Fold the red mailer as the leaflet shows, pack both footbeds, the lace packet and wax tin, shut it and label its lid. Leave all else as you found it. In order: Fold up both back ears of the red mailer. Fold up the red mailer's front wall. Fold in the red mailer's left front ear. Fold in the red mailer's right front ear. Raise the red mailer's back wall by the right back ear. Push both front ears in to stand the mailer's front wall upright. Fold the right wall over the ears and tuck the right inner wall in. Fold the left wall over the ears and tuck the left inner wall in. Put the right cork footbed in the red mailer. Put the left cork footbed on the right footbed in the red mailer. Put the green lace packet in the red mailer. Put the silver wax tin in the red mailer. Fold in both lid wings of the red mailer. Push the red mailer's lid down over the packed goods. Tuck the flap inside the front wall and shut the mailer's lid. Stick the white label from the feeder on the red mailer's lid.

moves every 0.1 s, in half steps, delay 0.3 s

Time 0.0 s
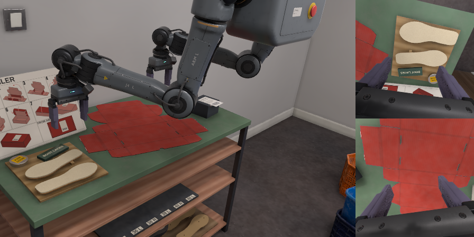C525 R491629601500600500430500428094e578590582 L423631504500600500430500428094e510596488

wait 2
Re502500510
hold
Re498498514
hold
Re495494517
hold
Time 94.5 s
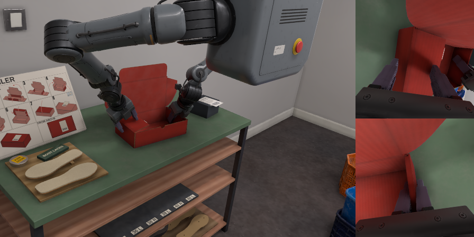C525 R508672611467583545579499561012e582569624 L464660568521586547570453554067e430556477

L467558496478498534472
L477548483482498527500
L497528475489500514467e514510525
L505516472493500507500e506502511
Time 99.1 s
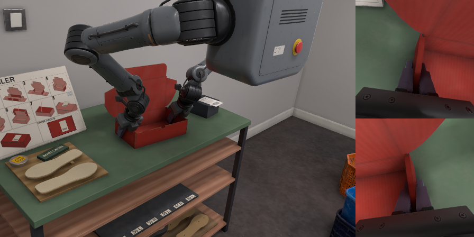C525 R508672611466583544579499562012e582569624 L457673570467585541579500562014e437563496

R506472500 L499470499
R507446499501502499529 L501442496507502504527
R507428490491500494500 L513424493497500497500
R511420483484498490508e514482508 L515418482487500490505
R515424487482490487500 L510430462479508485500
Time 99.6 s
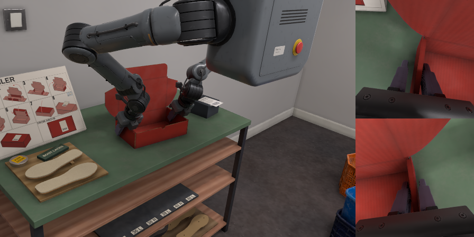C525 R509668610467582546579498561028e583569625 L456668569466583543579500562037e436562495

R516432498482478485500 L497450441472516483508
R518442515487454487500 L481474420469528486500
R520448531496432493500 L468496404469540489506
R524450538497424497500 L464508394472544489500
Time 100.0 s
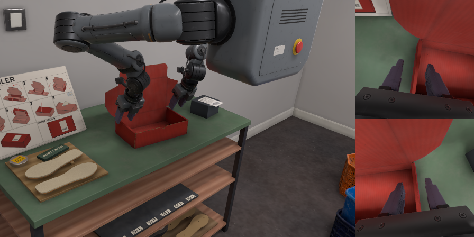C525 R512651608470589534575500566043e588564628 L459652562475590535581501558053e432554489

R521452541499424499497 L460508396473544490508
R521452544500424500497 L458508397473544490500e494474438
R523450545499422499500 L457508398474544492503e497476443
R526450542499422499500 L454510396479548493500e501482439
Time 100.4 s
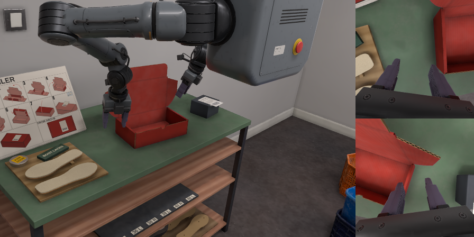C525 R517639615464592514534499594043e605552632 L451651541490598518595504531067e428546474

R527452541500424497500 L451512393484550496500e507492431
R527454541500424497500 L448516390490556499500e514506409
R526454539499428499500 L446520390497560500500e522508398
R516472524499456499500 L444524391500562500500e529508399
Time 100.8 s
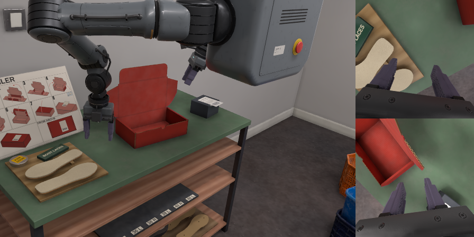C525 R522627625463592491475500597040e618543632 L441653518500600503600500495072e427541459

R504492507500484500500 L444528394500562500500
L458548414499548501500
L473562442499532501500
L486540475500516500500
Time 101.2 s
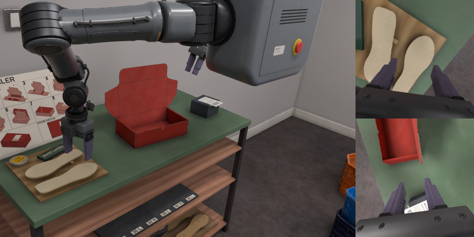C525 R526619631470593476438500579040e617537633 L429657494501600500587500451072e432542438

L494512494
hold
L501500501
hold
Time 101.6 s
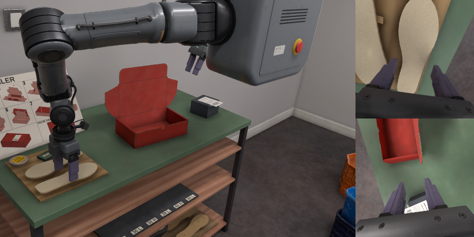C525 R526620631470593476438500578040e617537633 L424667483501600500575499434072e434544432

hold
L500500503
R499500501 L499500504
L499500504
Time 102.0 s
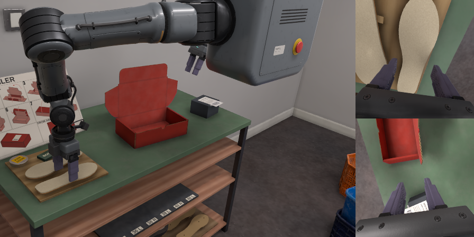C525 R526620631470593476438500578040e617537633 L424667483501600500576499435072e434544432

hold
hold
L499514499501502501500
L497526500
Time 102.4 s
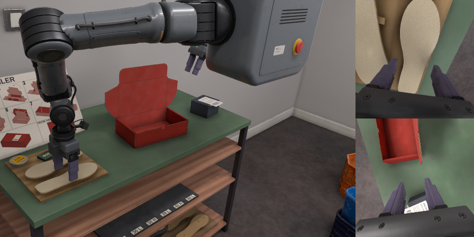C525 R526620631470593476438500578040e617537633 L424667484500600500576499435072e434544432

L497528500
L499522499
L500512500
hold
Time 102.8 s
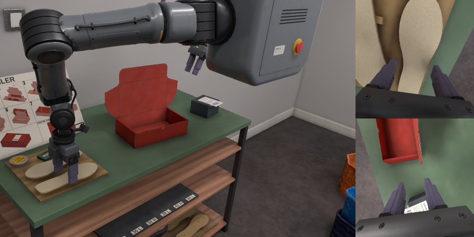C525 R526620631470593476438500578040e617537633 L423670483500600500575500434072e434545434

hold
L500500500500500500497
hold
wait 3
L500500500500500500497
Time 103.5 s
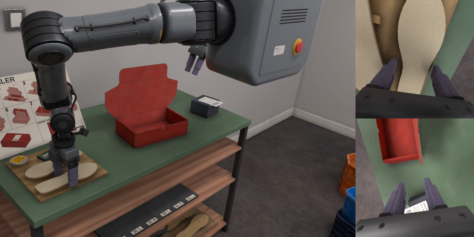C525 R526620631470593476438500578040e617537633 L423673483500600500575500434072e433546435

hold
L500500500500500500497
hold
L500500500500500500497
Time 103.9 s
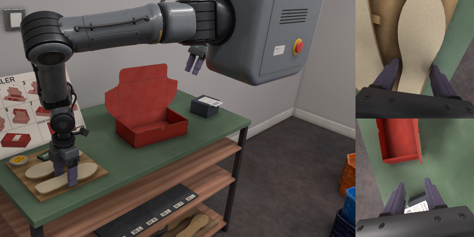C525 R526620631470593476438500578040e617537633 L423673483500600500575500434066e433546435

hold
L500500500500500500497
hold
L500500500500500500497
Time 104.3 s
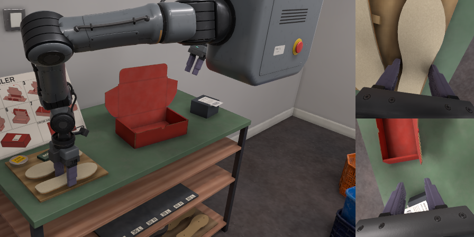C525 R526620631470593476438500578040e617537633 L423673483500600500575500434060e433546435

hold
L500500500500500500497
hold
hold
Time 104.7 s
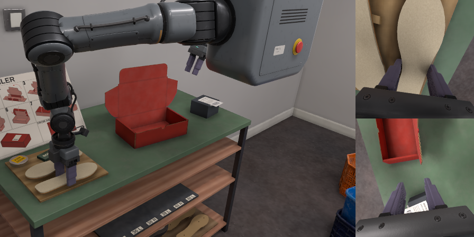C525 R526620631470593476438500578040e617537633 L423673483500600500575500434054e433546435

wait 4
L499500499
hold
hold
hold
L500472500
L501442501
L503422508
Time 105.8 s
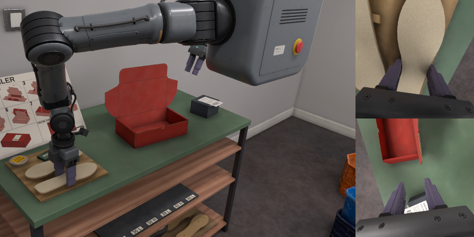C525 R526620631470593476438500578040e617537633 L423673483500600500575500434053e433546435

L509416520
L524436549500504500500
L537464576500508500500
L543484590499508499500
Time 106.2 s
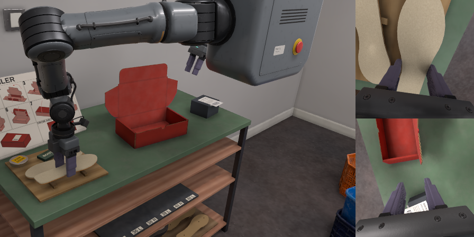C525 R526620631470593476438500578040e617537633 L424662484500600500575500434053e435542430

L543496593499508499500
L544500592500508500500
L544500592500508500500
L544500592500508500500
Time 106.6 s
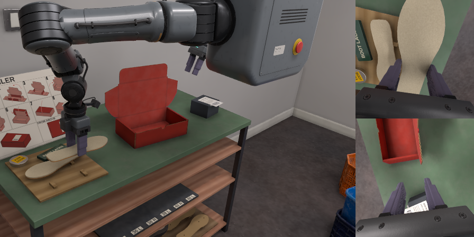C525 R526620631470593476438500578040e617537633 L431652499500600500572500431053e432541437

L544500592500508500500
L546500590500508500500
L547500592501508499500
L551500587501508499500
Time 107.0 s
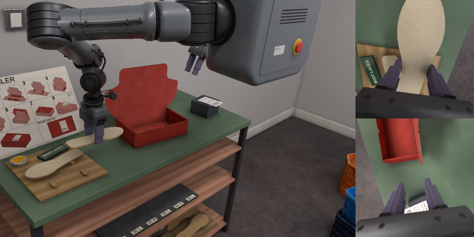C525 R526620631470593476438500578040e617537633 L441652519500600500568500426053e427544458

L556498586500506500500
L561500580
L567500577e527504589
L568500573e534496593
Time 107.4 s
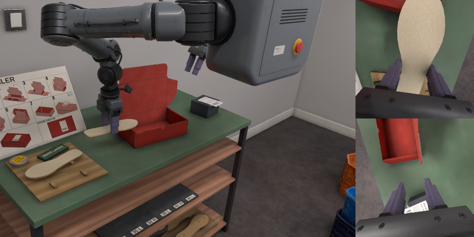C525 R526620631470593476438500578040e617537633 L451652540500600500563500422053e429547479

R500500500 L570500572
L571498573
L573498572
L573500572
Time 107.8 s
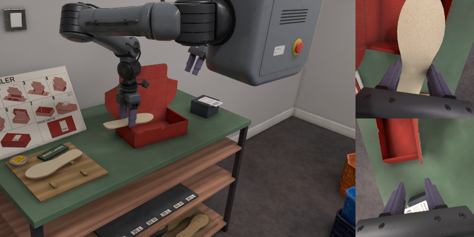C525 R526620631470593476438500578040e617537633 L466652557500600500562500422053e435548500

L567500566
L541500541
hold
hold
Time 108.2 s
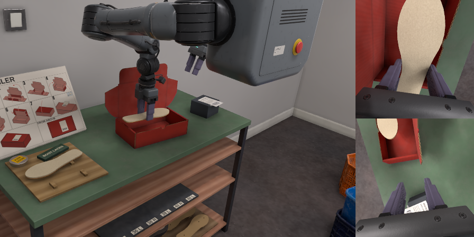C525 R526620631470593476438500578040e617537633 L482652573500600500562500422053e447551518

hold
L501538501501502501500
L503578503
L506592500500502500500
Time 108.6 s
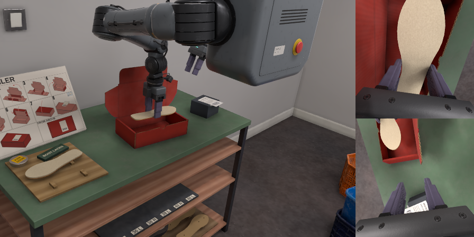C525 R526620631470593476438500578040e617537633 L487652578500600500562500422053e451552523

L503586500
L501566501501502499500
L501540501501502499515
L497518500500500500500
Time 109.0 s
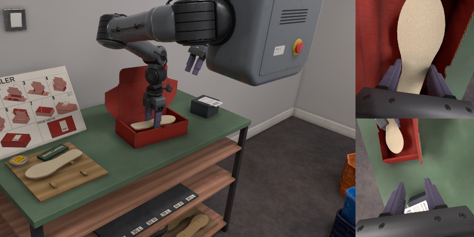C525 R526620631470593476438500578040e617537633 L488665579500600500561500421053e455559524

L499504501
hold
L500500500
hold
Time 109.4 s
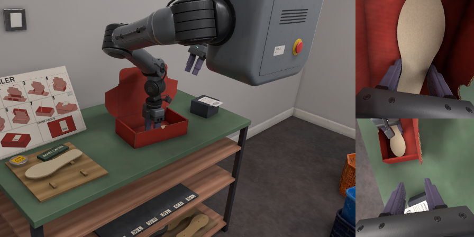C525 R526620631470593476438500578040e617537633 L488676579500600500560500420053e459565525

hold
hold
L500454500
L499410499
L486398492
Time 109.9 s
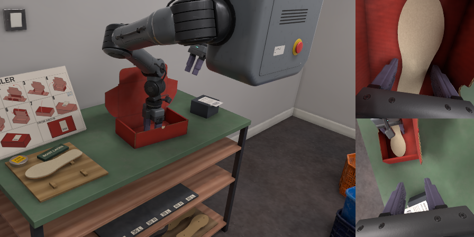C525 R526620631470593476438500578040e617537633 L488676579500600500560500420068e459565525

L474410478
L453440456
L435470438
L425490431
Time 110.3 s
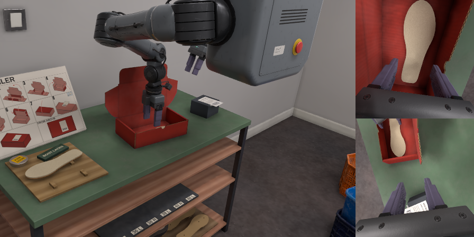C525 R526620632470593476438500578040e617537633 L486658578500600501560501420068e453556523

L422498431
L423502430
L423500430500498500500
L423500430500492500500
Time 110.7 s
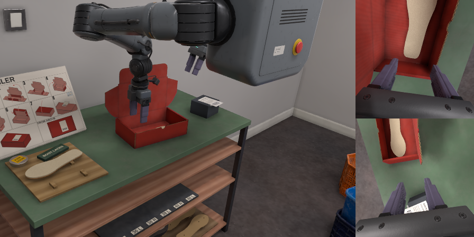C525 R526620631470593476438500578040e617537633 L471652564500600500560500420068e440550510

L423500430500488500497e473482420
L425502428500486500500
L425502428500486500500
L426504427500486500500
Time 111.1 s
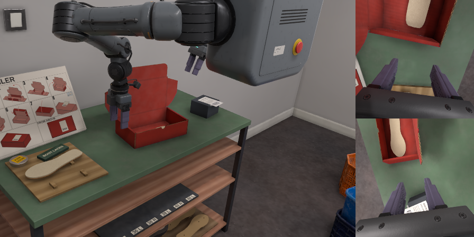C525 R526620631470593476438500578040e617537633 L454652548500600500564500423068e431547491

L423508427500486500500
L419514423499486501500
L416518420499484501500
L415524418500484500500
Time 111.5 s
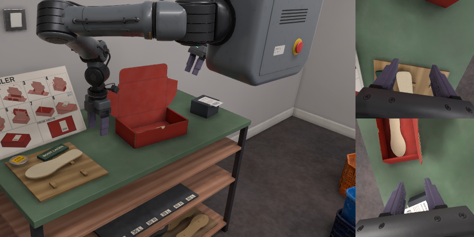C525 R526620631470593476438500578040e617537633 L437652532500600501572500430065e427544472

L419530423500484500500
L437548441500488500500
L457560461500492500500e501518504
L480540480e500512508
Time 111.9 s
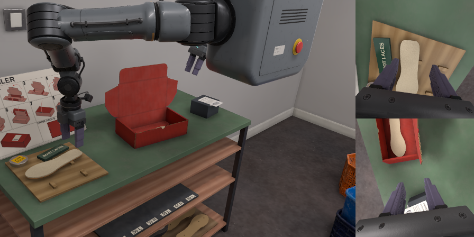C525 R526620631470593476438500578040e617537633 L418657514500600500579500439065e428544456

L494512497
hold
hold
hold
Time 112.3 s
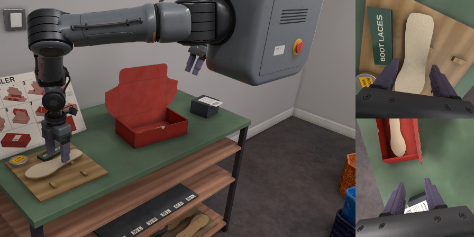C525 R526620632470593476438500578040e617537633 L411666507500600500582500443065e428547454

hold
L500514497
L500528497
L501530499
L499524501
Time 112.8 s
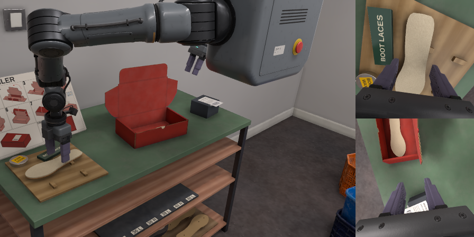C525 R526620631470593476438500578040e617537633 L410667507500600500582500443065e428548454

L499514501
L500504500
hold
L500500500500498500497
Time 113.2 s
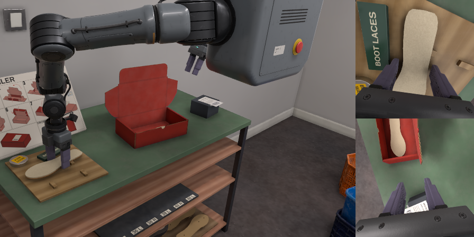C525 R526620631470593476438500578040e617537633 L410673507500600500582500443065e429551456

L500500500
hold
hold
L500500500500500500497
hold
